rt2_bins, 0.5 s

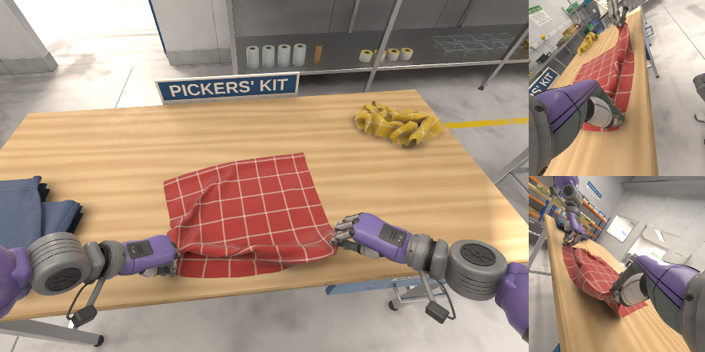R 328 -185 873, 32 39 -86, 55 66 50, 0, tips 15 44 124, 22 56 127, 5 44 122, -12 47 122. L 316 188 815, 1 -2 -100, -48 88 -2, 0, tips 14 -45 124, 22 -49 125, 4 -46 125, -13 -47 122. Base. Head -5 52. Camera 124 -6 1382, 61 -5 -79, -9 -100 0

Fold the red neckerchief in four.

0 128 128 128 128 128 128 255 128 128 128 128 128 128 128 128 128 128 128 128 129 126 127 128 128 128 255 128 128 128 128 128 128 128 128 128 128 128 128 128 128 128 128 128
